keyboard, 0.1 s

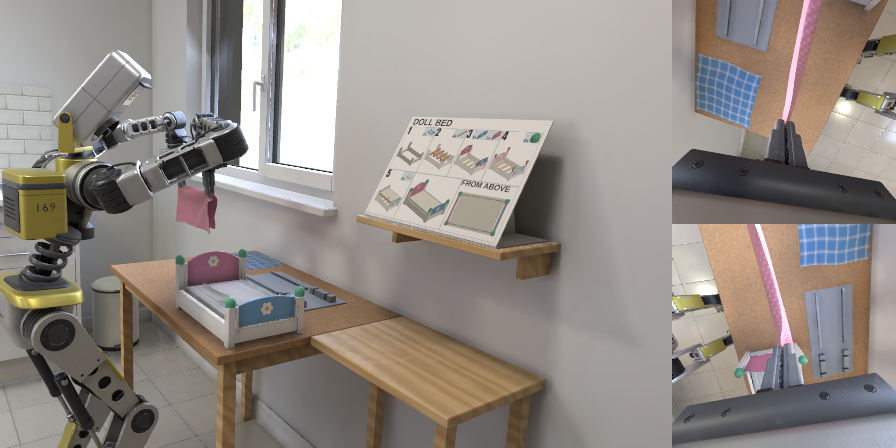R -382 221 1693, 4 99 17, 75 -14 64, 2. L -508 220 1841, 11 99 9, -75 14 -65, 2. Base. Camera 547, 1 18 98, 100 -6 0

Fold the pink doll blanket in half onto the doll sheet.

R> x2 L> x2 B 0 0 -3.2
